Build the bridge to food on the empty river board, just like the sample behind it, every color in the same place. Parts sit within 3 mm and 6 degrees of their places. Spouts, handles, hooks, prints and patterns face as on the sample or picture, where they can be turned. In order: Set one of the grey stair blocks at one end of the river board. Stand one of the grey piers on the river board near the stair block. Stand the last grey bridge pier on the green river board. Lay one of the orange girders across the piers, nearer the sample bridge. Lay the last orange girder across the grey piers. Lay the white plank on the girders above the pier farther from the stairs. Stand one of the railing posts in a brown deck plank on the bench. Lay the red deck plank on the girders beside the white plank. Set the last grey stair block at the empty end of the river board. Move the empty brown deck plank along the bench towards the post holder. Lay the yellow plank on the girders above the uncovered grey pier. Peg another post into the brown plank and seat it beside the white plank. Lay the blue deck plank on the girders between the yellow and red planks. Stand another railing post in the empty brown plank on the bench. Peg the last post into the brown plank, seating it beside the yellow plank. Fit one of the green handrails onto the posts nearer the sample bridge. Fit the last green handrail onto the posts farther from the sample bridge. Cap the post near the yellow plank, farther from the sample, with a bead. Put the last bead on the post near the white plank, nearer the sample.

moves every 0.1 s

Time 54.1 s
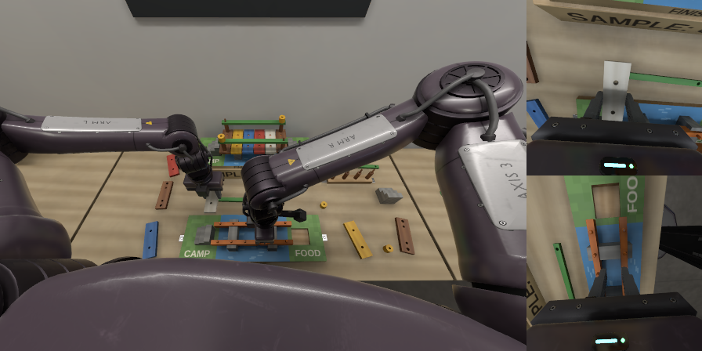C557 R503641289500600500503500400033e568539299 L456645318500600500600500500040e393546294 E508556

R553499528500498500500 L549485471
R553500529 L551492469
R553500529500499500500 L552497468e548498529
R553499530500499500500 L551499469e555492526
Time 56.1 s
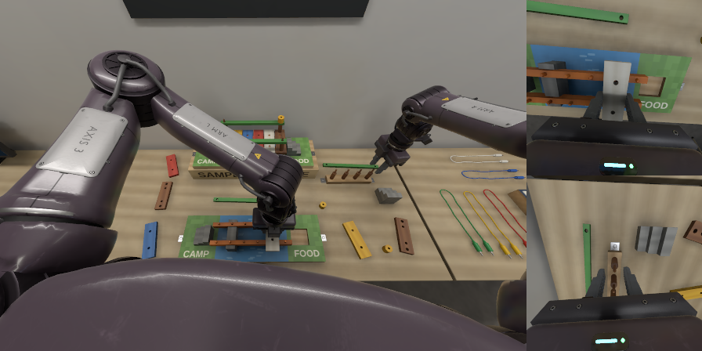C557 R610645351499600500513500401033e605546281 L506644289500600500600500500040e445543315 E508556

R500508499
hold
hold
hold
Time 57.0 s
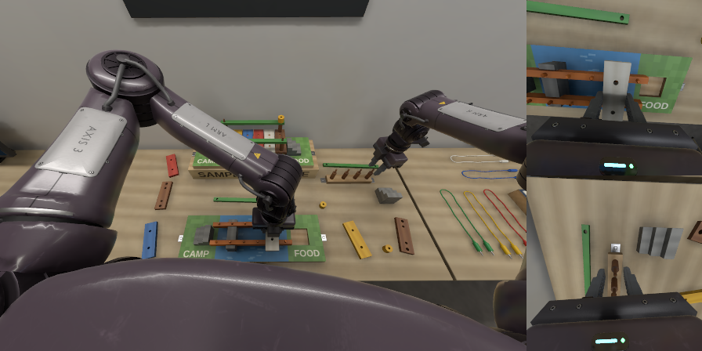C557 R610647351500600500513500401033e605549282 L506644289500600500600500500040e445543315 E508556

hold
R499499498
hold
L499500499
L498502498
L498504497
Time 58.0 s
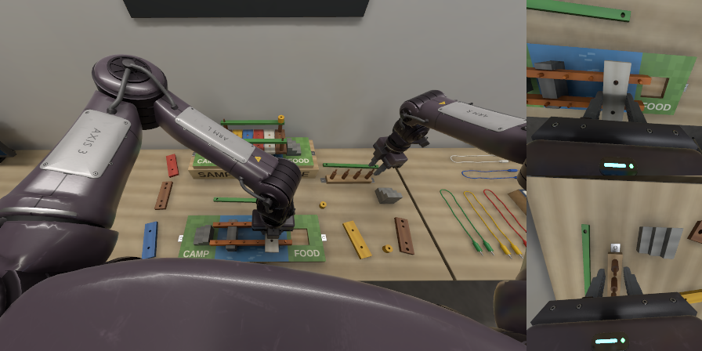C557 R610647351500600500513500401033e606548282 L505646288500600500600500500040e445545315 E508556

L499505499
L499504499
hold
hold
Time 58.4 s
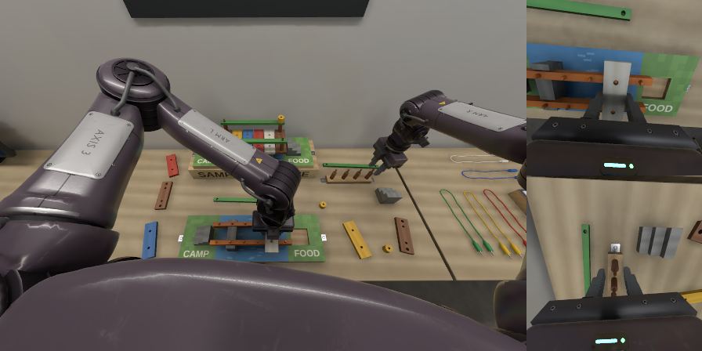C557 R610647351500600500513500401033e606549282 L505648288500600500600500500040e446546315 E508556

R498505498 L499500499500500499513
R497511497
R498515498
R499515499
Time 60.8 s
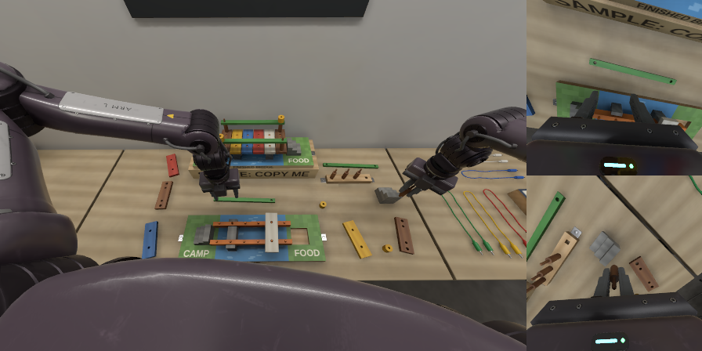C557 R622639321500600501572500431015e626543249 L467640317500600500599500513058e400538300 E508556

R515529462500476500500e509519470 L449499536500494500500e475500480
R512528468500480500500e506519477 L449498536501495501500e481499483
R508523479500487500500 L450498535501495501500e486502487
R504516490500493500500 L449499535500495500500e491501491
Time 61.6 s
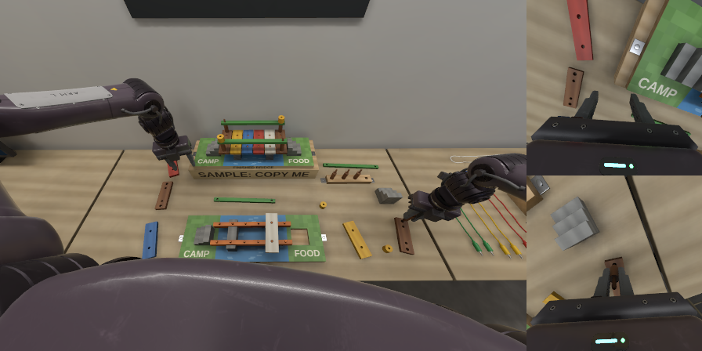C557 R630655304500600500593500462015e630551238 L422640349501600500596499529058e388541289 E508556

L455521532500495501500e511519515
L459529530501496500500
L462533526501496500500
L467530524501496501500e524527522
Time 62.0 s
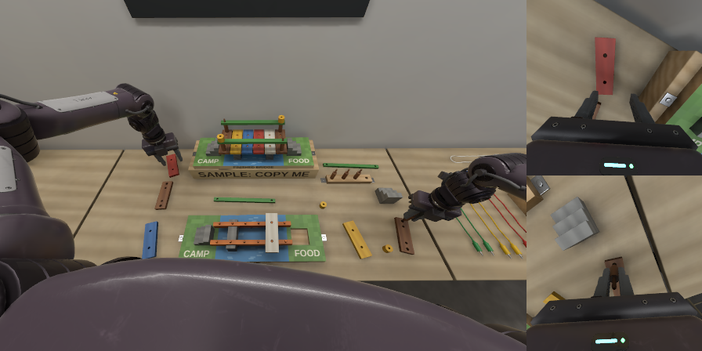C557 R630654304500600500593500462015e630551238 L400652364501600500593499536058e394550297 E508556

L477523517e523525517
L486516510501499500500
R500499498 L494507505501499500500
hold
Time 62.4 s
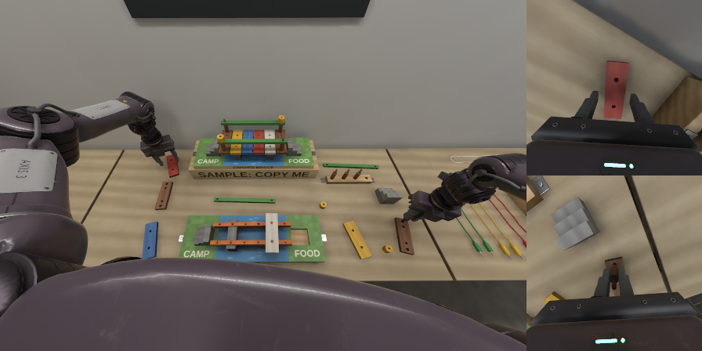C557 R630655304500600500593500462015e630551237 L393660370500600500592500539058e401557302 E508556

hold
hold
hold
hold
L501499498
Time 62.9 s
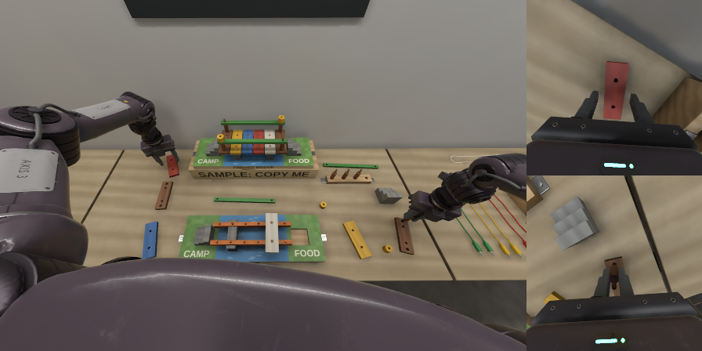C557 R630655304500600500593500462015e630551237 L393660370500600500592500539058e401557302 E508556

R501500499
hold
hold
hold
R499501499
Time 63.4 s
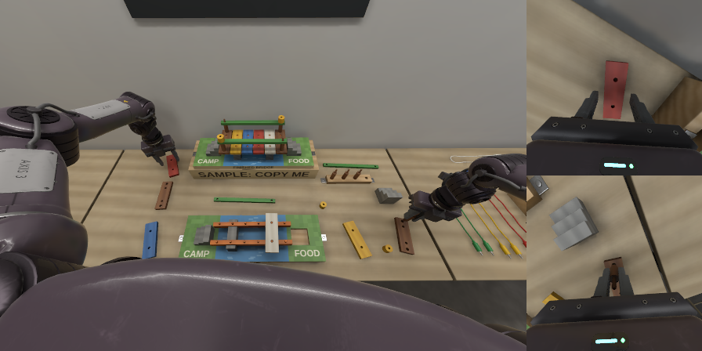C557 R630655304500600500593500462015e630551238 L393660370500600500592500539058e401557302 E508556

R499504499
R499506498
R499506498
R500507499
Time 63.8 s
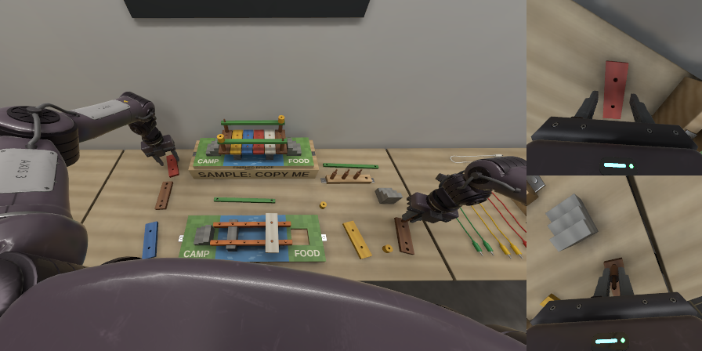C557 R630657304500600500593500462015e630551238 L393660370500600500592500539058e401557302 E508556

R500509499
R500510499
R500511499e499507505 Le504501502
R500508499
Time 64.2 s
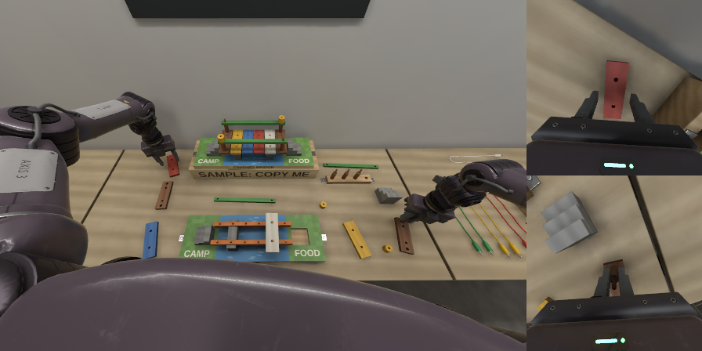C557 R630660304500600500593500462015e630552240 L393660370500600501592500539058e401557302 E508556

hold
R500504499
R500501499
R500500499 L501499499
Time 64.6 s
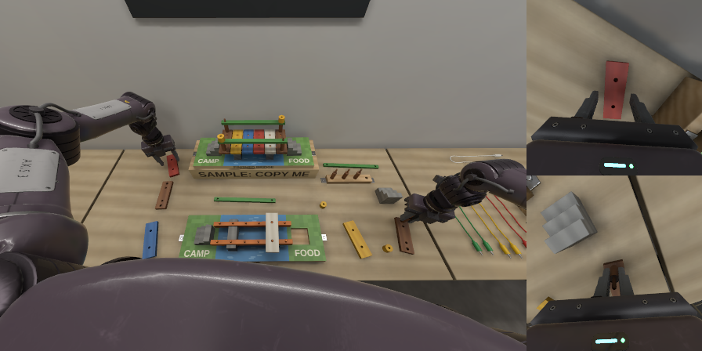C557 R630659304500600500593500462015e630553240 L393660370500600500592500539058e401557302 E508556

hold
hold
R500500498500500500514 L500504498
L501509497
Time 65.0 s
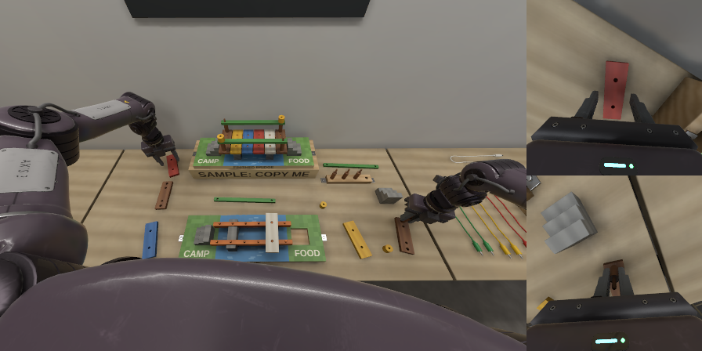C557 R630659304500600500593500462015e630553239 L393661370500600501592500539058e401557302 E508556

L501510497
L500508498500500500460
L501504499500500500460
L501501498500500500460
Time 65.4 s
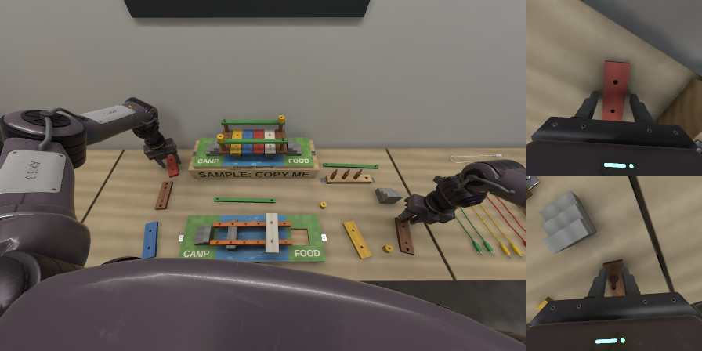C557 R630660304500600500593500462029e630553239 L393664369500600500592500539058e402560302 E508556

L499499498500500500460
L499499498500500500460
hold
R499497500 L500498498
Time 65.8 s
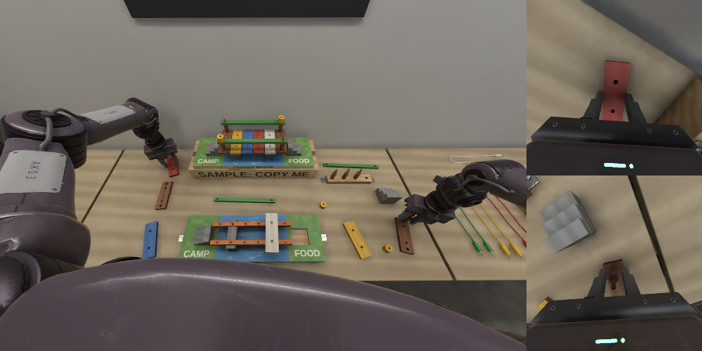C557 R630660304500600500593500462029e630553239 L394664369500600500592500539040e402560302 E508556

R500490500 L502491497
R500481499 L506482494500501500500
R500475499 L515473486500502500500
R499472499 L525467477500503500500
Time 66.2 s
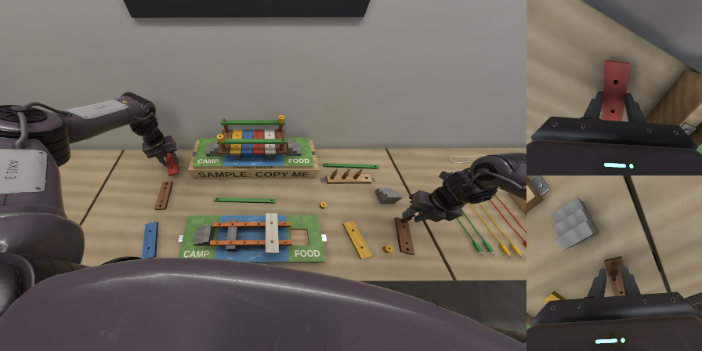C557 R630654304500600500593500462029e630552236 L396659367500600500592500538040e397554298 E508556

R499475501500498500500 L533464471500504500500
R498481507500496500540 L537464469499504499500
R495490521500491500540 L541467467499504499500
R492499535500485500540 L544472465499505500500
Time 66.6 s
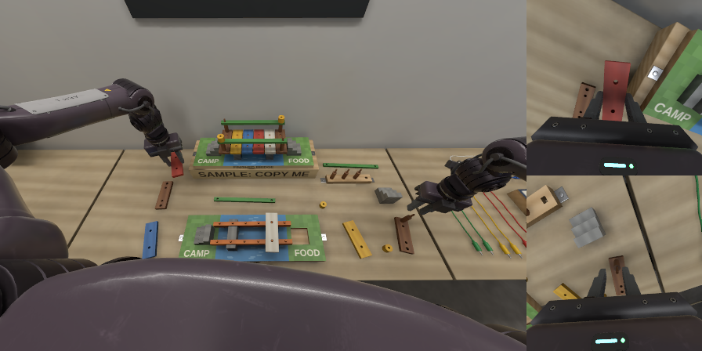C557 R629644309500600501595500469035e630550239 L413642354500600501595500532040e387547290 E508556

R490505543500481500538 L546482463499505500500
R489507544500480500500 L547492461499505500500
R491506533500485500500 L548498459499506500500e502497503
R494503520501490500500 L549500458500506499500e506497507
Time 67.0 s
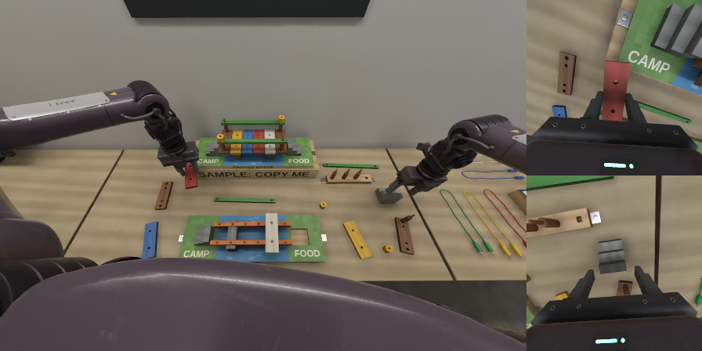C557 R624647326499600500600501496073e624549257 L434637337499600500597501524040e385545286 E508556

R498501508 L549501458500506499500
R500499501 L549501459499506500500
R500499499500500500500 L549501460499505500500
L549502461500505499500e529493526
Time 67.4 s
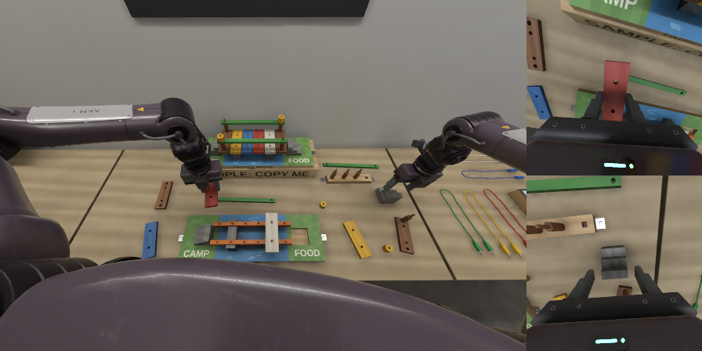C557 R624647329499600501600501500073e623549260 L456637320499600501599501515040e392545294 E508556

L549502460500506499500e537488529
L547501460500506500500e544493530
L547501459499505500500e548501529
L547501460499505499500e554502525
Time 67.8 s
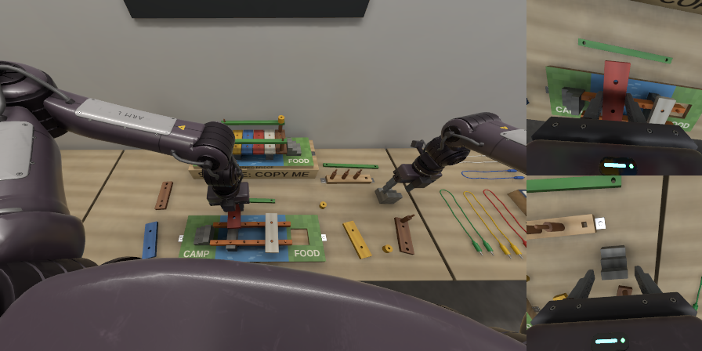C557 R624648329499600500600501500073e622550260 L478639302499600500600501507040e410542307 E508556

L543503464500505499500e557494520
L536505469500504499500e552495514
L523507479500503500500
L511509489
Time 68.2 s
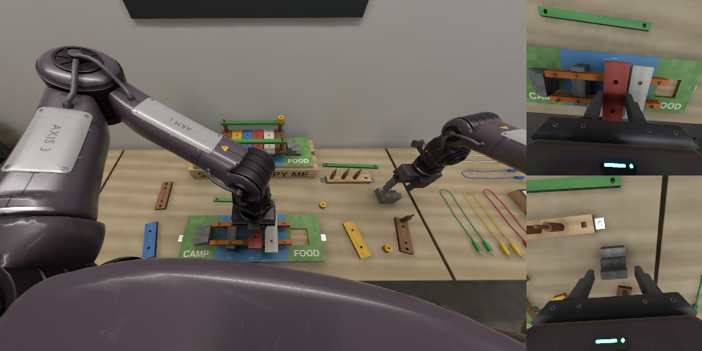C557 R624648329499600500600501500073e622550260 L492640290500600500600500501040e431541314 E508556

L503506496
R498498500
hold
hold
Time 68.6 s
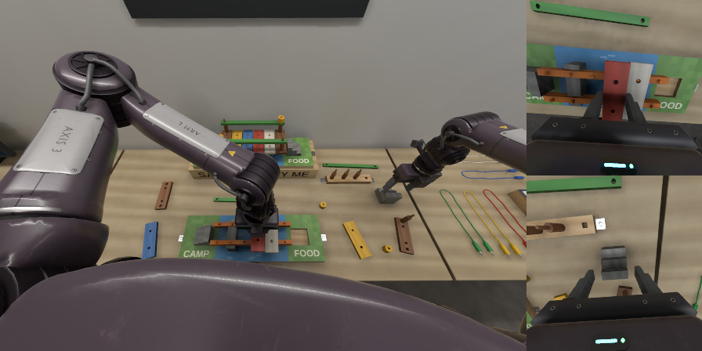C557 R624648329499600500600501500073e622550260 L495643288500600500600500500040e434543314 E508556

hold
hold
hold
L498500500
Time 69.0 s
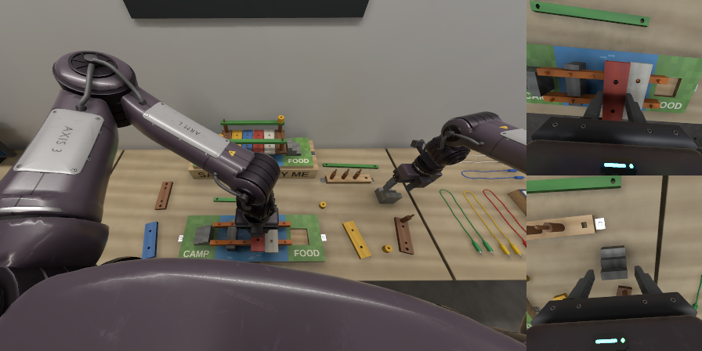C557 R624648329499600500600501500073e622550260 L495643289500600500600500500040e433543314 E508556

hold
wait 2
L499500499
L499502499
L499504498
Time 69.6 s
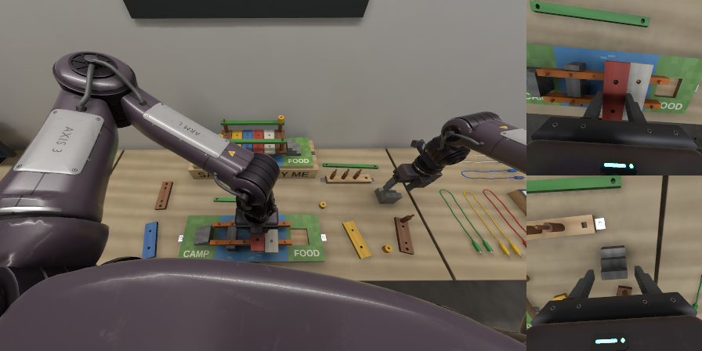C557 R624648329499600500600501500073e622550260 L494643289500600500600500500040e433543314 E508556

L499505498
L498504499
L498504499
L499504499
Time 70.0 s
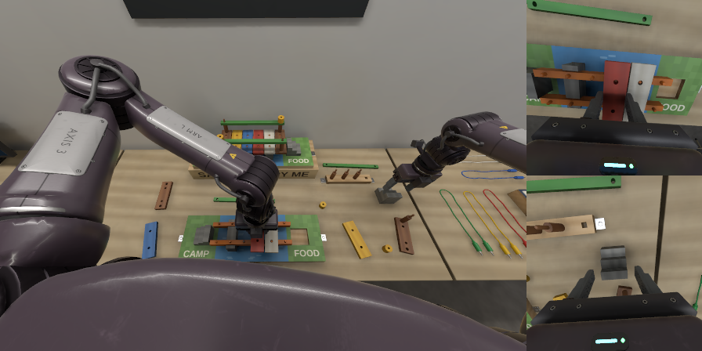C557 R624648329499600500600501500073e622550260 L494645289500600500600500500040e434545315 E508556

hold
hold
hold
R499508498 L499499499500500500513
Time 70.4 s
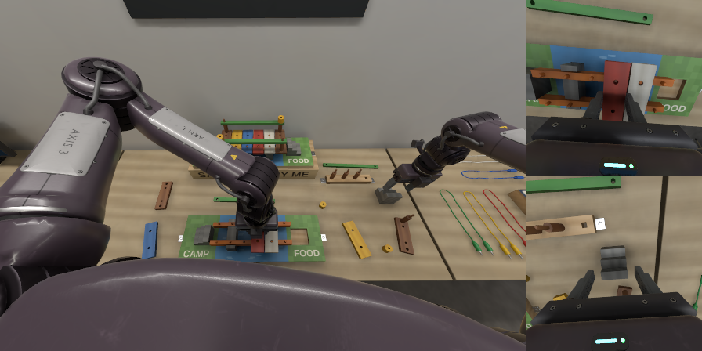C557 R624648329499600500600501500073e622550260 L494646288500600500600500500040e434545315 E508556

R498517498500500499500
R498522498
R499522499
R499521499
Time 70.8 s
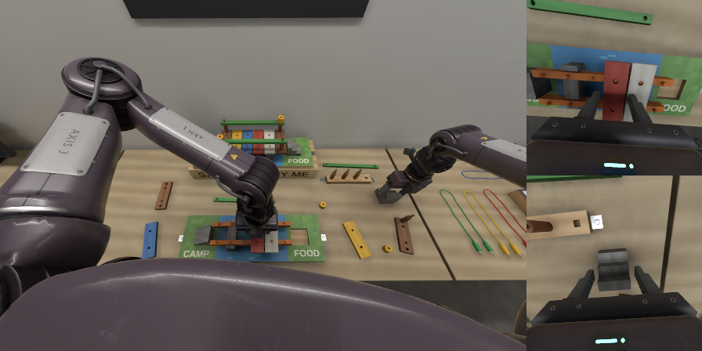C557 R623658329500600500600500500073e621553262 L494646288499600500600501500053e434545315 E508556

R499517499501500500460
R499509499501500500460
R499501499500500500460
hold
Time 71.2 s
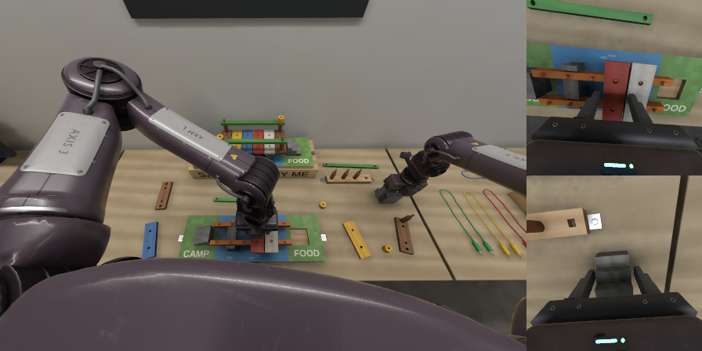C557 R624662329500600500600500500064e620555263 L494646288499600500600501500053e434545315 E508556

R499499499500500500460
R499499499500500500460
R498498499500500500490 L499499500500500499505
R497492498500501500490 L497493501
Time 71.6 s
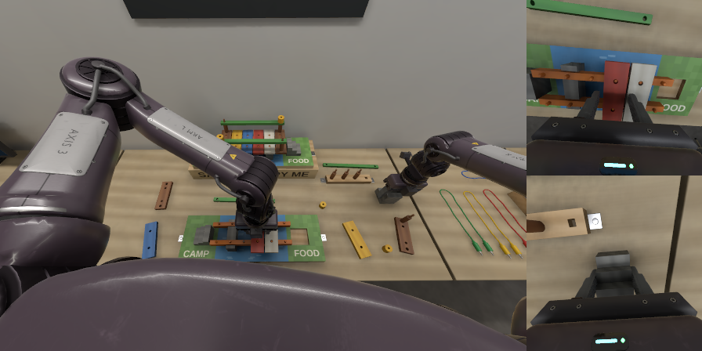C557 R623662329500600500600500500056e620555264 L494646289500600500600500500053e433545315 E508556

R494485497500503500490 L492488502500500500500
R482482491500508500500 L478489507
R468484485500515500500 L463493514500499500500
R455486481500520500500e506495490 L451496519
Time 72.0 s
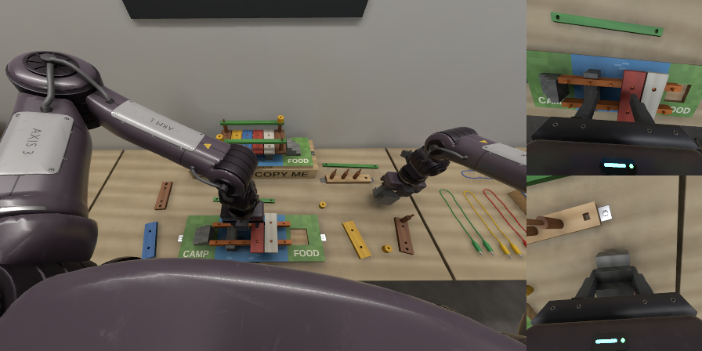C557 R613655324500600500598500483056e622553259 L482641294500600500600500501058e421542311 E508556

R447487478500524500500 L445498523500499500500e441493473
R444488477500526500500 L443500524
R446489476499526500500 L443500524501499500500
R446490476499526500500 L443501524
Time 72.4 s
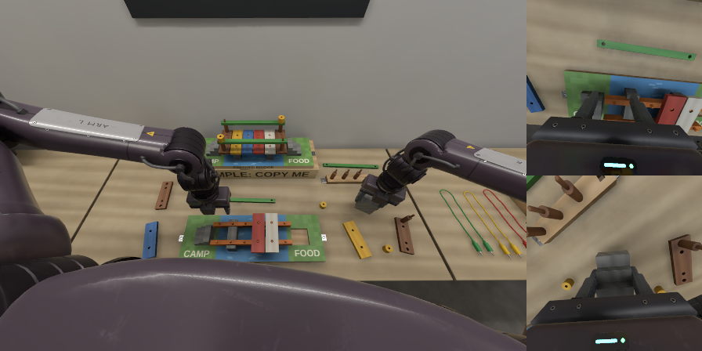C557 R590650314500600500585500447056e625552256 L458641304500600500600500502058e395541296 E508556

R445490476500526500500 L443504524500499501500
R445489476500527501500 L443509524
R446489477500527501500e489498522 L444513524500499500500
R445490477499526500500e482491530 L445516523e481518471
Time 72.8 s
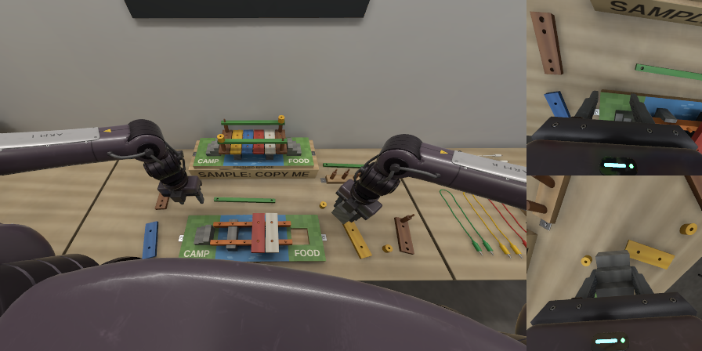C557 R565646304500600500557500418056e622553261 L433646316501600500600499504058e379546278 E508556

R445489477499526500500e478485536 L446518523501499500500e487517477
R445489476499527501500e472480538 L446519523
R447490476500527501500e467485538 L447518523501499501500e496508492
R451493478500525500500e463490537 L450517521
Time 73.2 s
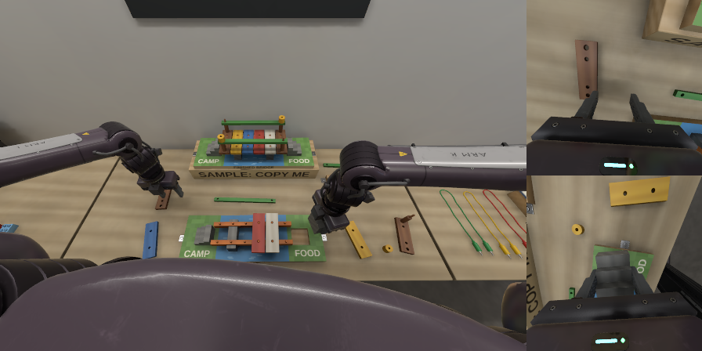C557 R542641294500600500521500402056e610546278 L409655326500600500600500506058e375551269 E508556

R457497481499521500500e463491533 L456515518
R471505486500515501500e472498522 L468511514500499500500
R485514491500508501500e485509512 L480507509
R496521496500504501500 L492501504
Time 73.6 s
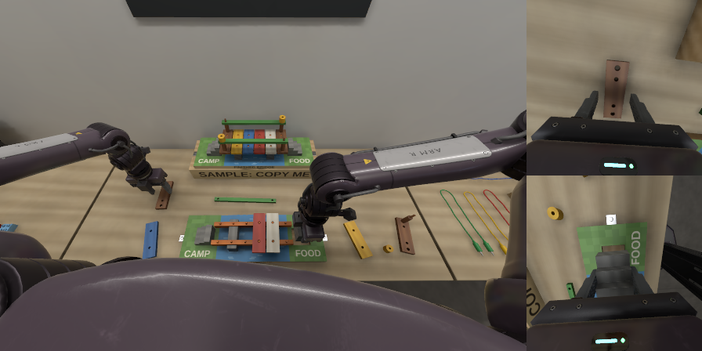C557 R531645289500600499502499400056e598545288 L397660331501600499600499507058e376552270 E508556

R501523499 L499498500
R502521500 L501498499
R500518499
R500510499
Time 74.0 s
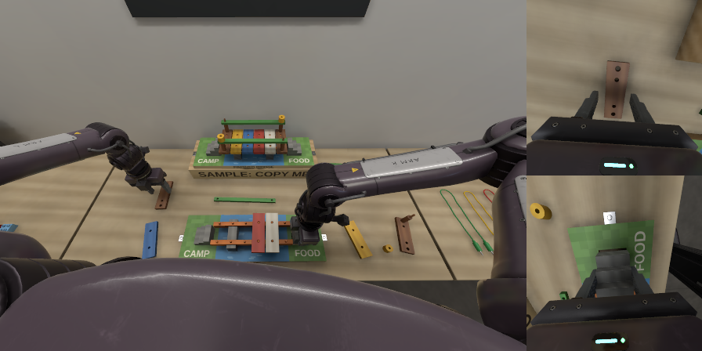C557 R530654289500600500501500400056e597552289 L396659331500600500600500506058e376552270 E508556

hold
hold
hold
hold
L501499499
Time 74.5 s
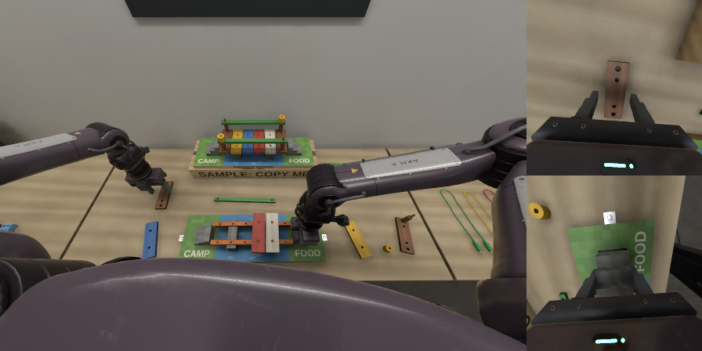C557 R531654289500600500501500400056e597552289 L396659331500600500600500506058e376552270 E508556

R501499499 L502499499
L503499498
hold
hold
hold
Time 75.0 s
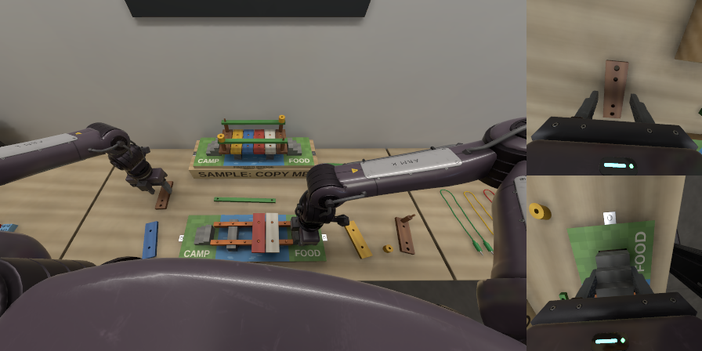C557 R531654289500600500501500400056e597552289 L397659331500600500600500507058e376552270 E508556

R501501499
R501503499
R501504499
R501504499
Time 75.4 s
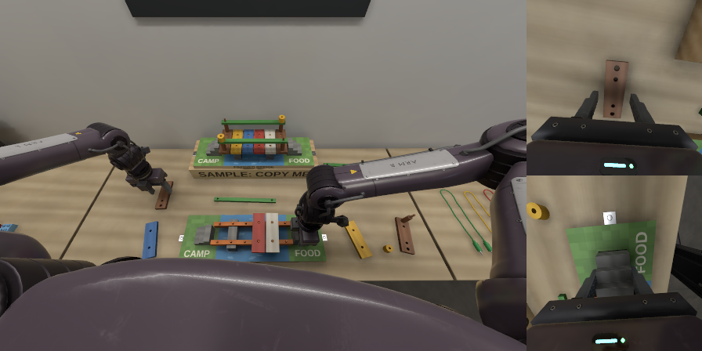C557 R531656289500600500501500400056e597553289 L397659331500600500600500506058e376552270 E508556

R501504499
R501503499
R501503499
R501504499
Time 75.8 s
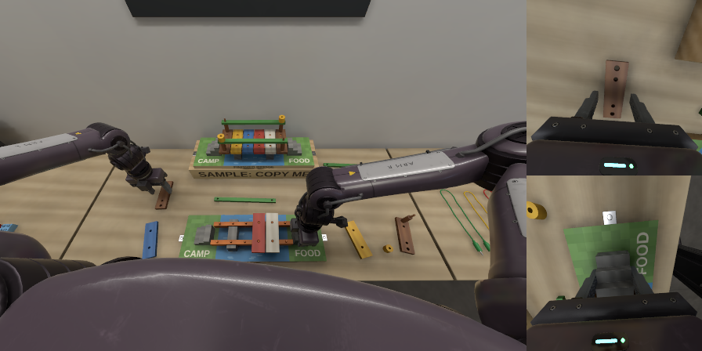C557 R531658289500600500501500400056e597554289 L397659331500600500600500506058e376552270 E508556

R501504499
R501504499
R501503499
hold
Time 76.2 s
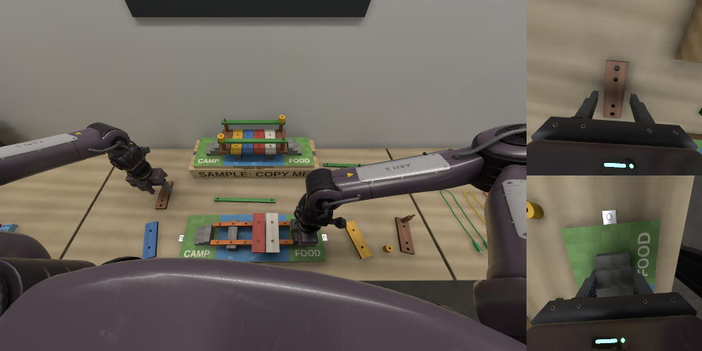C557 R531659289500600500501500400056e596555290 L397659331500600500600500506058e376552270 E508556

hold
R501500499500500500512 L501505499
L501511498
L501513498
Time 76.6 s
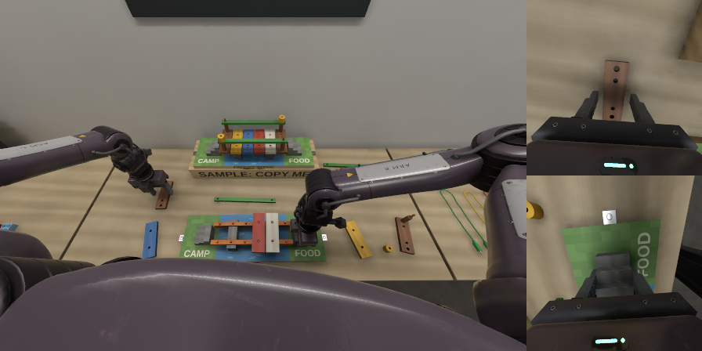C557 R531659289500600500501500400056e596555290 L397663331501600500600500506058e376553271 E508556

L501511499501500501460
L501506498501500501460
L501501498500500500460
L500498498500500500460
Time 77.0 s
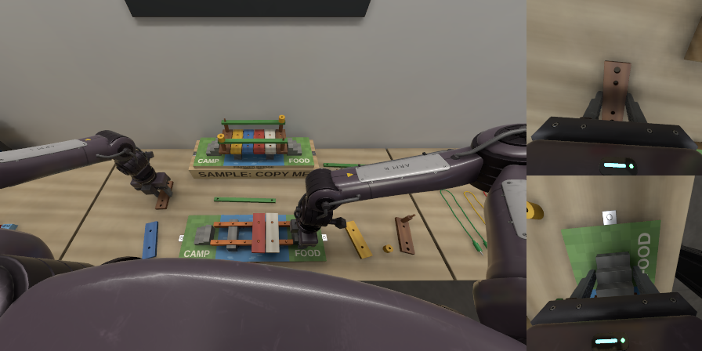C557 R531659289500600500501500400068e596555290 L397665331500600500600500506040e377554272 E508556

L500498499500500500460
hold
R501498499 L501498499
R501490499 L504491499
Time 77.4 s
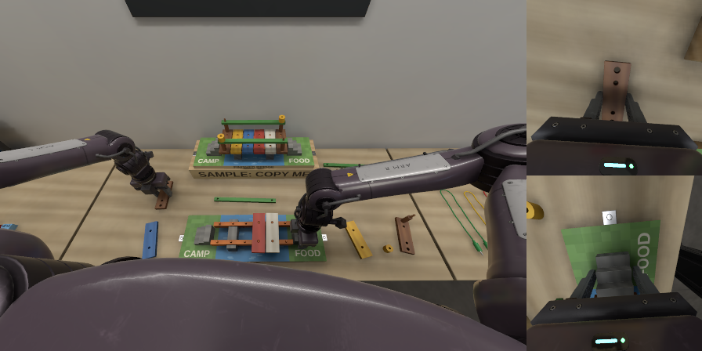C557 R531659289500600499501499400068e596555289 L397665331500600500600500507040e377554272 E508556

R501481499 L508482499500498500500
R500475499e502483499 L521474499500493500500e500497500
R501473499e502481498 L534469498500489500500e502495504
R505477505 L544467498500487500500e507492511
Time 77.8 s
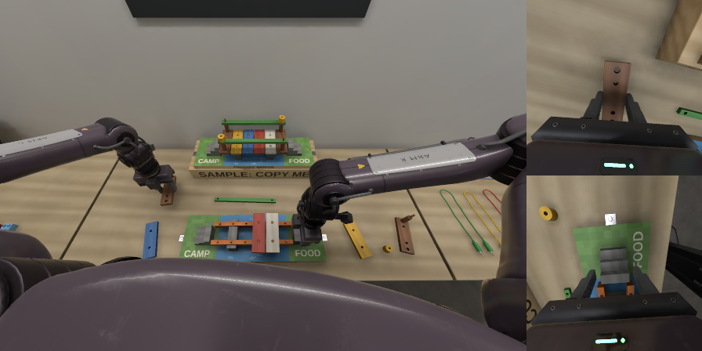C557 R531648289500600500501500400068e598549289 L408653331500600500598500519040e376552271 E508556

R509484514499499500465 L550467499500485500500e510491518
R516490528499498500500 L555472499500483500500
R523493541500498500500 L558479499500482500500
R528495548501497500500 L560488498499481500500
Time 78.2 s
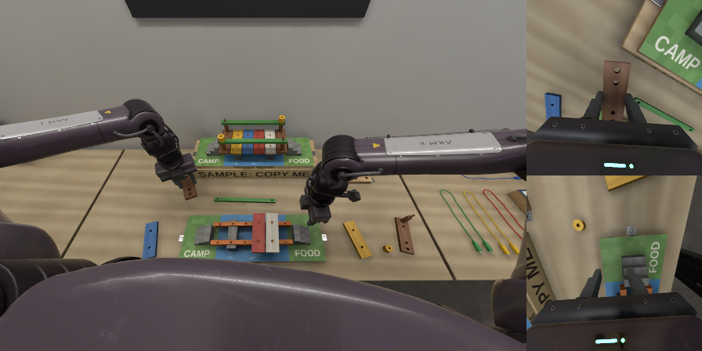C557 R539644304500600499504499400039e602545285 L432643331500600501590500543040e381549281 E508556

R530496551501497500500e505493495 L561495498499480500500
R530497552500497500500e500492499 L562498498500480500500
R529497551500497500500 L562499498500480500500e539500538
R529497551501497500500 L562499498500480499500e545493536
